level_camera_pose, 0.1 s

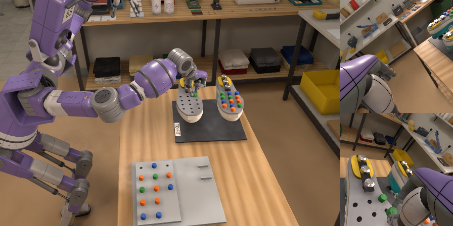R 91 718 1089, 2 100 3, 67 -3 74, 6, tips 15 30 124, 16 58 125, 6 44 63, -10 42 56. L -223 554 1522, 0 100 0, -100 0 -10, 96, tips 15 12 123, 21 -106 124, 4 -106 125, -13 -107 122. Base. Camera 911, -1 60 80, 100 1 0
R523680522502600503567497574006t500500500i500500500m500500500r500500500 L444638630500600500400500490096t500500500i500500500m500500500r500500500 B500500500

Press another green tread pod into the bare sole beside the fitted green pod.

R526681525503600502568497573000t501512497i501489496r500499501
